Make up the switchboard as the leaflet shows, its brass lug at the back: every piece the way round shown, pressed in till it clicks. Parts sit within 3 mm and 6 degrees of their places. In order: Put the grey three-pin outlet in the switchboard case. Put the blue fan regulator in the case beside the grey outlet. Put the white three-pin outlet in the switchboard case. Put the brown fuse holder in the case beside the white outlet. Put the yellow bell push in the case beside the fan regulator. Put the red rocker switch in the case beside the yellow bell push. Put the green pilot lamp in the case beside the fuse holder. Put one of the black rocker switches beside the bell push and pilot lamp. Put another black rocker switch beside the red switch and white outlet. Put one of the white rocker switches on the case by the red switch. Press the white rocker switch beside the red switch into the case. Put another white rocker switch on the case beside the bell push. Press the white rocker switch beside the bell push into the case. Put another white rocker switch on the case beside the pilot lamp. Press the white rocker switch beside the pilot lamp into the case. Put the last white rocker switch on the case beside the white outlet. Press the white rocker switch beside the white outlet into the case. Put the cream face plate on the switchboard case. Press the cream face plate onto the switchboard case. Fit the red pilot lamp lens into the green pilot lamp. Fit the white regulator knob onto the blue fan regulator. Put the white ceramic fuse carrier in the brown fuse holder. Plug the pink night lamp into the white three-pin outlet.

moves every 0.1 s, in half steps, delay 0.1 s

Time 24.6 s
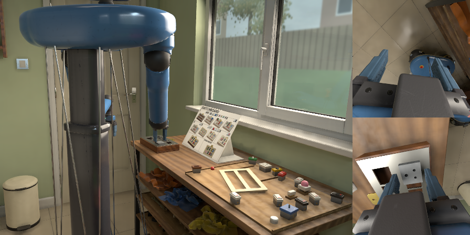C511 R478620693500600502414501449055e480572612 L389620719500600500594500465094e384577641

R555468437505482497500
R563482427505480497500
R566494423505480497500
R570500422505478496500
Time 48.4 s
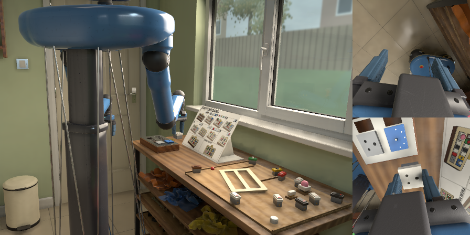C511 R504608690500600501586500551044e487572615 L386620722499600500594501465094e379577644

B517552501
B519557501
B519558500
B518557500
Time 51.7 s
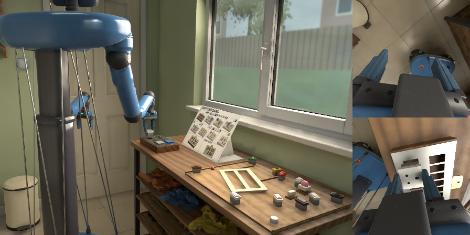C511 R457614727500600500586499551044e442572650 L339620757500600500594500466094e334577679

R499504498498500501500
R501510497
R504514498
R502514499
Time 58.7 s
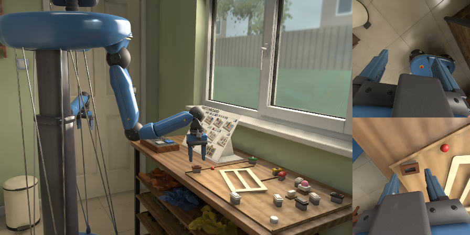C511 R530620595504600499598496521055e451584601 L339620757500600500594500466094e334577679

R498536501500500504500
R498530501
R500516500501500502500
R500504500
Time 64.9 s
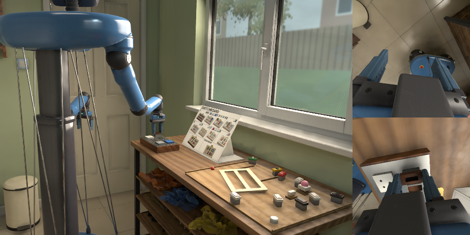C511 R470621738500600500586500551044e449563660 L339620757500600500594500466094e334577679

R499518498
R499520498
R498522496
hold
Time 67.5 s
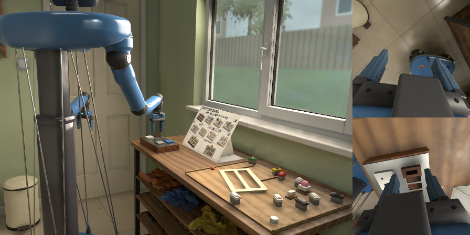C511 R470617737500600500586500552055e449563660 L339620757500600500594500466094e334577679

R500480500
hold
hold
B500497500
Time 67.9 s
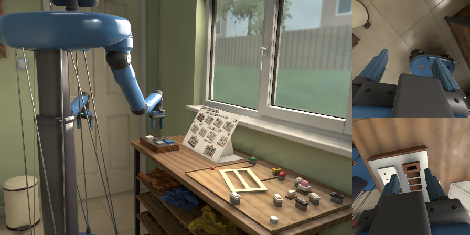C511 R470613737500600499586500552055e449563661 L339620757500600500594500466094e334577679

B500487500
B500472500
B499460500
B499451500
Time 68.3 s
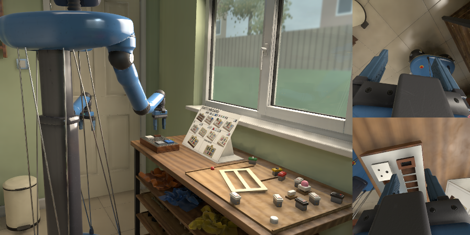C511 R476612735501600499586500552055e454563659 L345621755501600500594499466094e340577677

B499447500
B499448501
B499454501
B500463500
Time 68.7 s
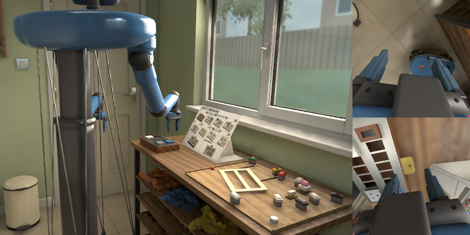C511 R500613726500600500586501552055e476563651 L369620746500600500594500466094e361577669

B500475500
hold
hold
hold
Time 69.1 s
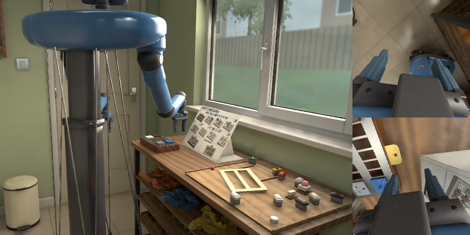C511 R508613723499600500586501552055e486563647 L377620743499600500594501466094e371577665

hold
hold
hold
hold
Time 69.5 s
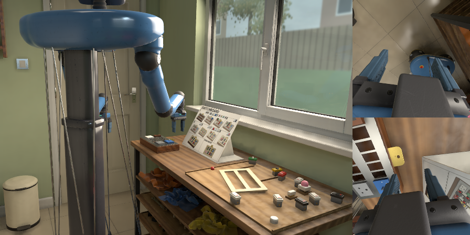C511 R506613723500600499586500552055e486563647 L375620743500600500594500466094e371577665

hold
hold
R517498479502500499500
R541498455504500498500
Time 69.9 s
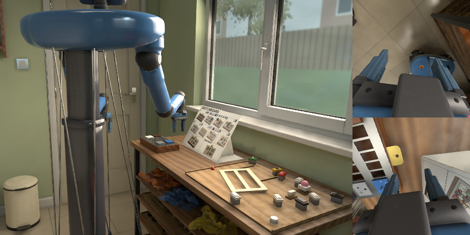C511 R507613723500600500586500552055e486563647 L376620743500600500594500466094e371577665

R552500432504500498500
R553500419504500498500
R549500409504500498500
R543500406505500497500
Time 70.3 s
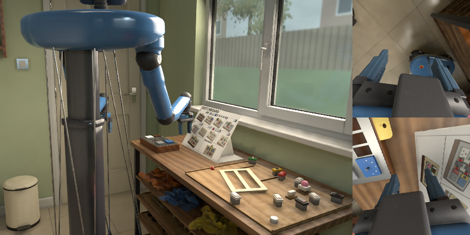C511 R519613707501600503586497552055e488571635 L376620743500600500594500466094e371577665

R537500404505500496500
R534500401503500497500
R534500401503500497500
R533502399502500495500
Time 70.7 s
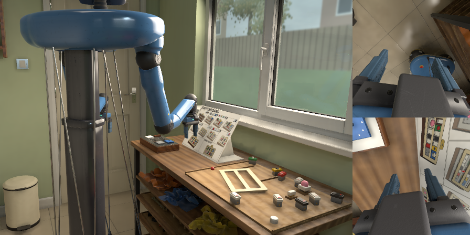C511 R527612686504600507585493551055e487579618 L376620743500600500594500466094e371577665

R533502399502500495500
R533500399502500495500
R536500400500500496500
R541500402497500495500
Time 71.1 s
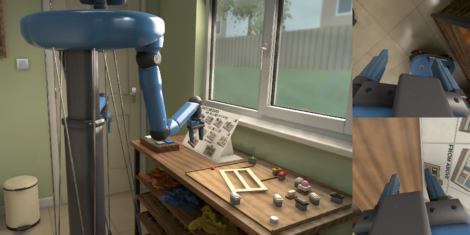C511 R534612663507599510585489551055e482584603 L376620743500600500594500466094e371577665

R546500404496502495500
R552500408497502497500
R562500414497500497500
R572500421494500496500
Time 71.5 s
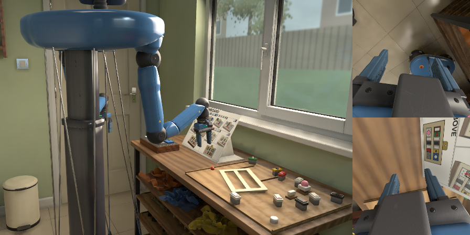C511 R545612642510599508585487551055e479586595 L376620743500600500594500466094e371577665

R583500431493500499500
R591500445494502501500
R599500461496510502500
R601500476497520503500
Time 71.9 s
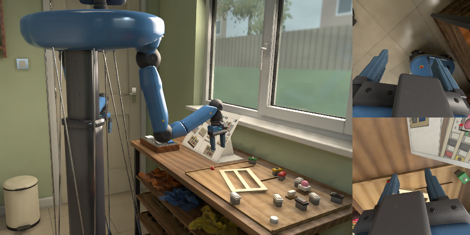C511 R563612628510599504586489550055e487584596 L376620743500600500594500466094e371577665

R601498489500528504500
R594498499500534504500
R584498505500536504500
R578498511500536504500
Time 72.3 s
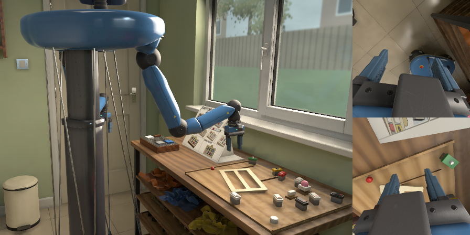C511 R584613626506600502595493530055e505578600 L376620743500600500594500466094e371577665

R570498514499536503500
R565500516501536502500
R561502518502536504500
R556502516500534504500
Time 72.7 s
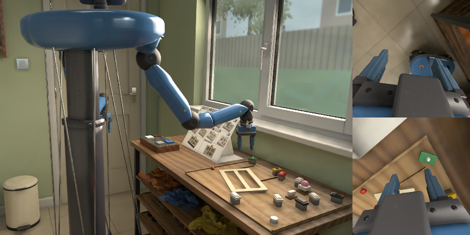C511 R599613629503600501600497503055e520569604 L376620743500600500594500466094e371577665

R543506513499528503500
R532508512499522503500
R517504508499512503500
R505500502500504500500
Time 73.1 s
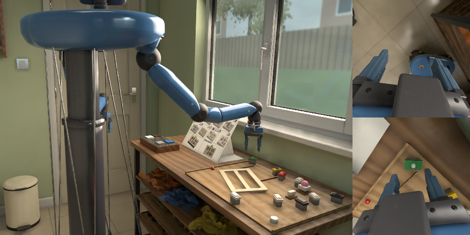C511 R608615632500600500599500483055e531560607 L376620743500600500594500466094e371577665

hold
hold
hold
hold
hold
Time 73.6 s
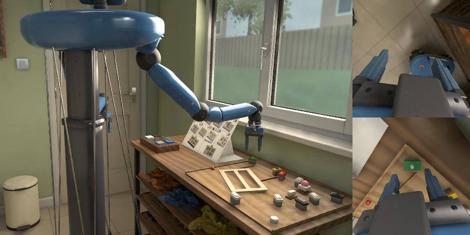C511 R608615632500600500598500482055e532559608 L376620743500600500594500466094e371577665

R502500499
hold
hold
hold
R499492498
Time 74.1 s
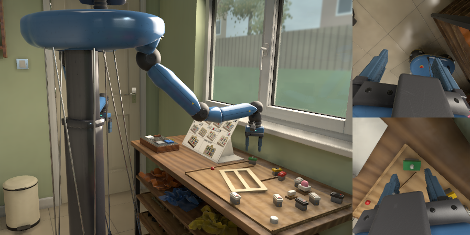C511 R608615632500600500598500483055e532559608 L376620743500600500594500466094e371577665

R499486498
R500488500
hold
hold
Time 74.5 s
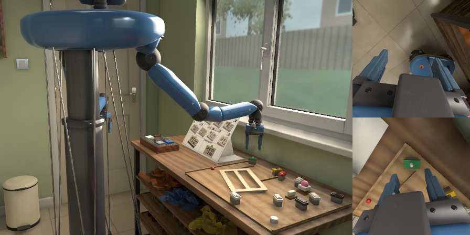C511 R608613632500600500598500483055e532559607 L376620743500600500594500466094e371577665

hold
B498497500
B493491500
B485483500
B479476500
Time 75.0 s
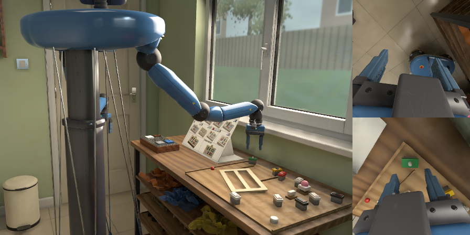C511 R610612630501600499598499483055e533559606 L377621741500600499594500466094e372577663

B475471500
B475471500
B477473500
B482480500
